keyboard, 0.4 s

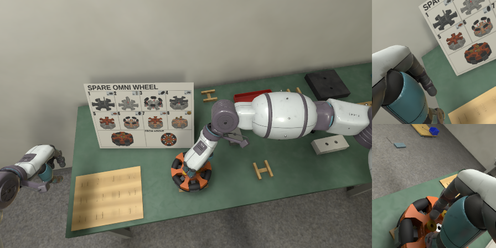R 18 802 280, -3 100 -2, -77 -4 -63, 13, tips 19 34 153, 27 81 154, 8 56 92. L -438 698 243, 0 100 0, 13 0 -99, 14, tips 21 -34 153, 23 -82 154, 8 -54 93. Base. Camera 1687, -3 86 51, 100 3 0

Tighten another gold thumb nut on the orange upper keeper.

R> x13 thumb -7 12 0 index 7 -11 0
